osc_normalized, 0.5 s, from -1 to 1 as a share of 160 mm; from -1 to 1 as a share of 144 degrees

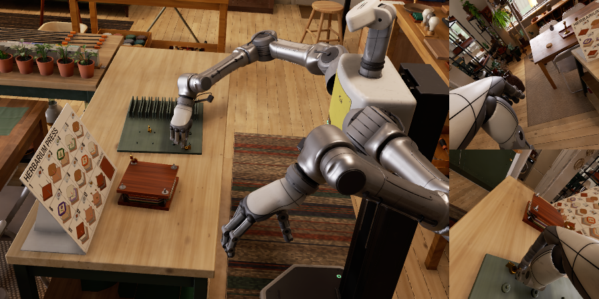R 605 -279 31, 0 0 -100, 29 96 0, 0, tips 17 41 134, 18 57 136, 7 47 78, -11 44 69. L 403 614 408, 0 0 -100, -97 -26 0, 104, tips 9 10 133, 25 -112 135, 6 -113 135, -11 -113 131. Base. Camera 507 1358 1107, -3 -83 -55, -100 0 6

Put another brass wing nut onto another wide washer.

[-0.002, 0.002, 0.051, 0.000, 0.000, 0.000, 1.00, 0.000, 0.013, -0.005, 0.001, -0.008, -0.005, 0.000, 0.001, -0.030, 0.000, 0.004, -0.028, 0.000, 0.000, 0.000, 0.000, 0.000, 0.000, -1.00, 0.000, 0.000, 0.000, 0.000, 0.000, 0.000, 0.000, 0.000, 0.000, 0.000, 0.000, 0.000, 0.000, 0.000, 0.000]
